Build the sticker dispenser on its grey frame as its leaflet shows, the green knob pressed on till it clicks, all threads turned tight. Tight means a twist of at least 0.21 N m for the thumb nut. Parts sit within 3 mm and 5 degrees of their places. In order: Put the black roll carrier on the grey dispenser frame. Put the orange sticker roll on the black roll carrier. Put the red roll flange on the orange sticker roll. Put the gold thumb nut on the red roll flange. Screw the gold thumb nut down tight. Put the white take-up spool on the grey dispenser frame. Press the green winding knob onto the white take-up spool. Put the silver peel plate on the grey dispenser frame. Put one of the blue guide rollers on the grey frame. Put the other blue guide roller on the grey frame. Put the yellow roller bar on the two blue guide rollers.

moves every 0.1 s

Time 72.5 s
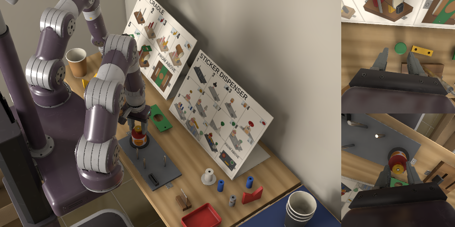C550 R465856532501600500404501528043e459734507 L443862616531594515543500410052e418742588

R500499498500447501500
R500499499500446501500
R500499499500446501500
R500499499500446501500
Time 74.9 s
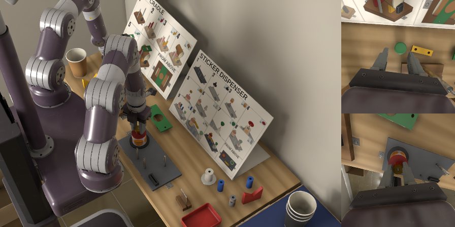C550 R465856531499600499587500451027e459734506 L443862616531594515543500410052e418742588

R500500499500523499500
R500500499500543499500
R500500499500552499500
R500500499500553498500
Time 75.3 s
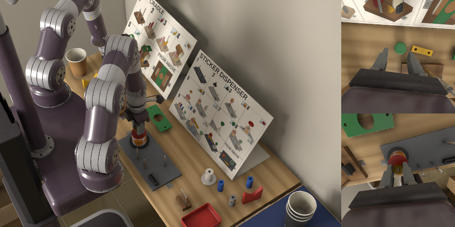C550 R465856531499600500551500414027e459734506 L443862616531594515543500410052e418742588

R500500499499554498500
R500500499499554499500
R500500499499554499500
R500500499499554499500
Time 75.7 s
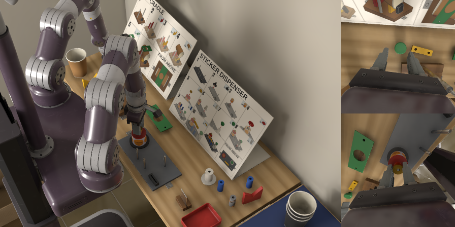C550 R465856531500600500462500408027e459734506 L443862616531594515543500410052e418742588

R500500499499554499500
R500500499499553499500
R500500499499554499500
R500500500500554499500
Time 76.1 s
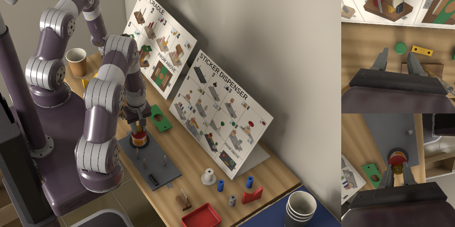C550 R465856531500600499407499464027e459734506 L443862616531594515543500410052e418742588

R500500500500554499500
R500500500500553499500
R500500500500554498500
R500499500500554498500
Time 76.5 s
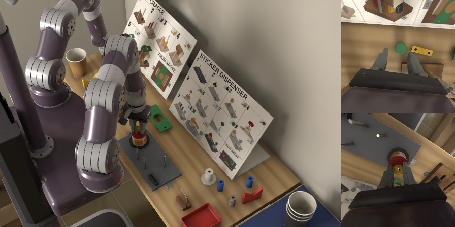C550 R465856531500600499410500544027e459734506 L443862616531594515543500410052e418742588

R500499500500554499500
R500499500500553499500
R500499499499554498500
R501499499499554498500
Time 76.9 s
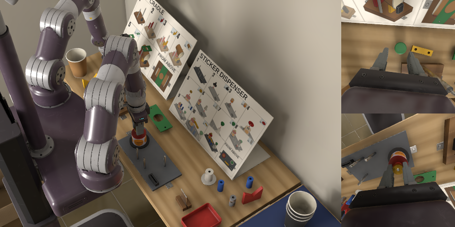C550 R464856531499600499460500592027e459734506 L443862616531594515543500410052e418742588

R501499499499554499500
R501499499499554499500
R501499499499554498500
R500499499499553498500
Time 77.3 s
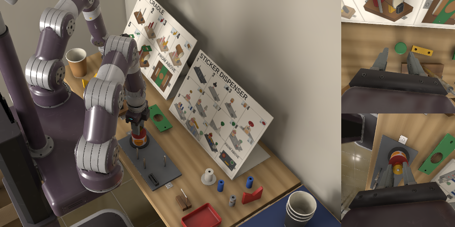C550 R465856531500600499548501587027e459734506 L443862616531594515543500410052e418742588

R500499499500554499500
R500499499500554499500
R500499499500554499500
R500499499500551499516
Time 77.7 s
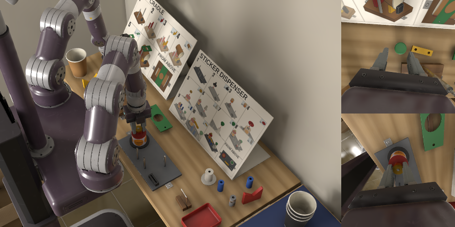C550 R465856531499600500594501534027e459734506 L444862616531594515543500410052e418742588

R500499499499531499500
hold
R500500498500501499500
R500500498500496499500
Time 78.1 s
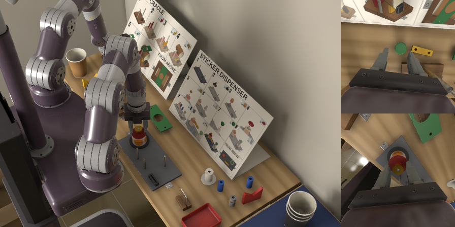C550 R465856532499600499600501507043e459735506 L443862616531594515543500410052e418742588

R500499498500477500500
R500499499500457501500
R500499499501448501500
R499499498501446501500
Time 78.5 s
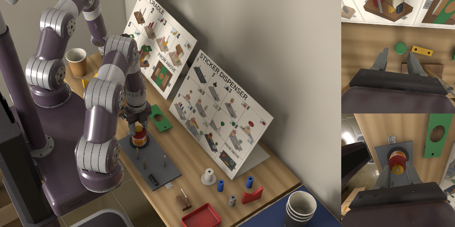C550 R465856531500600500576500565043e459735506 L443862616531594515543500410052e418742588

R499499498500447501500
R500499499500447501500
R500499499500447501500
R500499499500447501500
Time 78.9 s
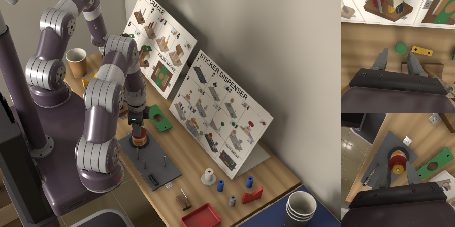C550 R465856531500600499505501600043e459735506 L443862616531594515543500410052e418742588

R500499499500447501500
R500500498500447501500
R500500498500446501500
R500499499500446501500
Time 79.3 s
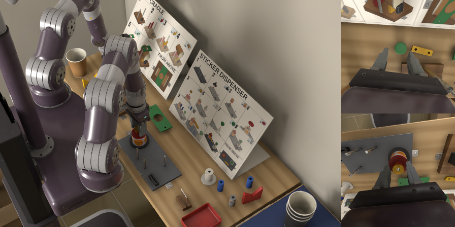C550 R465857531500600499439501579043e459735506 L443862616531594515543500410052e418742588

R499499499501446501500
R499499499501447501500
R500499499500446501500
R500499499500446501500
